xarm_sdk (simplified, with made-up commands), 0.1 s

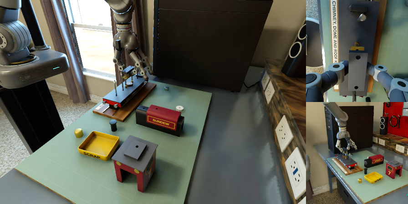R 458 272 154, 3 1 -100, 99 17 3, 19, tips 0 -23 175, 30 105 172, 0 20 177, -30 104 172. Base. Camera 938 -273 456, -44 71 -55, 84 54 2
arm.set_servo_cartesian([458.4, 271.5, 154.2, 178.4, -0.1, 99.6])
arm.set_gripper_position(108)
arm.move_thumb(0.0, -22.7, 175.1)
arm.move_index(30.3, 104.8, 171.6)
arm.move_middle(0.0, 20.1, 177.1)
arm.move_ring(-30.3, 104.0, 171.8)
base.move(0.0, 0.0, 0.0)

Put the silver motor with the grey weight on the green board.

arm.set_servo_cartesian([478.6, 271.5, 184.1, 178.4, -0.1, 110.6])
arm.set_gripper_position(25)
arm.move_thumb(0.0, -3.7, 167.1)
arm.move_index(30.3, 98.5, 174.5)
arm.move_middle(0.0, -8.9, 164.1)
arm.move_ring(-30.3, 96.0, 175.8)
base.move(0.1, 0.0, 0.0)
